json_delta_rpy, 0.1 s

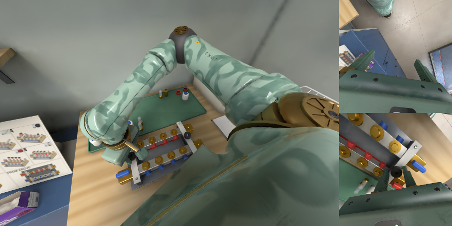R 314 -51 993, -1 -2 -100, -50 87 -2, 37. L 204 463 1122, 0 1 -100, -50 87 0, 110. Base. Head -42 50. Camera 110 -52 1408, 48 -43 -77, -67 -74 0

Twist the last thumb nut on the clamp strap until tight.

{"right": {"position": {"x": 0.5, "y": -0.3, "z": 0.4}, "rotation": {"roll": 0.2, "pitch": 0.0, "yaw": 12.1}}}
